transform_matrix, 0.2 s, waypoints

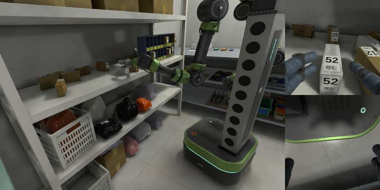R 32 -218 446, 0 0 -100, 100 0 0, 126, tips 0 -75 146, 12 74 147, -12 74 147. L 478 554 901, 95 24 -21, 25 -97 0, 52, tips 0 36 145, 12 -34 146, -12 -34 146. Base. Camera -399 1067 1114, 74 -53 -41, -61 -79 -6
right matrix: 0.001 1.000 0.000 0.032 1.000 -0.001 -0.001 -0.218 -0.001 0.000 -1.000 0.446; gripper: 0.126; thumb: 0.000 -0.075 0.146; index: 0.012 0.074 0.147; middle: -0.012 0.074 0.147
left matrix: 0.203 0.250 0.947 0.478 0.050 -0.968 0.245 0.554 0.978 -0.003 -0.209 0.901; gripper: 0.052; thumb: 0.000 0.036 0.145; index: 0.012 -0.034 0.146; middle: -0.012 -0.034 0.146
base: 0.000 0.000 0.000

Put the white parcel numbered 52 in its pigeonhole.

right matrix: 0.001 1.000 0.000 0.032 1.000 -0.001 0.000 -0.218 0.000 0.000 -1.000 0.446
left matrix: 0.197 0.256 0.946 0.485 0.050 -0.967 0.251 0.556 0.979 -0.002 -0.203 0.877; gripper: 0.053
